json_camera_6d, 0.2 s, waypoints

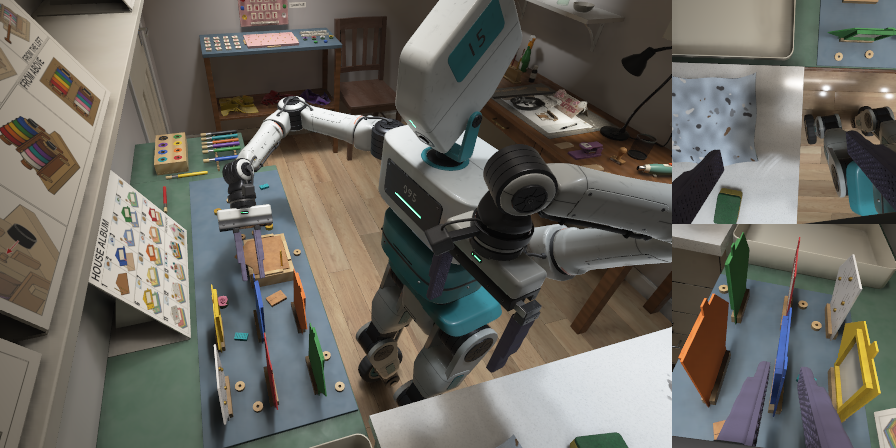R -202 124 1011, 17 98 -10, -96 13 -26, 30. L 190 149 614, -3 76 65, -45 -59 67, 128. Base. Camera 912, 3 -76 -65
{"right": {"position": [-0.202, 0.124, 1.011], "rotation": [0.241, -0.143, -0.960, -0.956, 0.133, -0.260], "gripper": 0.030}, "left": {"position": [0.190, 0.149, 0.614], "rotation": [-0.892, 0.277, -0.358, -0.451, -0.593, 0.667], "gripper": 0.128}, "base": [0.000, 0.000, 0.000]}

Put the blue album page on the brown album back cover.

{"right": {"position": [-0.202, 0.124, 1.011], "rotation": [0.241, -0.143, -0.960, -0.956, 0.133, -0.260], "gripper": 0.000}, "left": {"position": [0.190, 0.149, 0.614], "rotation": [-0.892, 0.277, -0.358, -0.451, -0.593, 0.667], "gripper": 0.128}, "base": [0.000, 0.000, 0.000]}
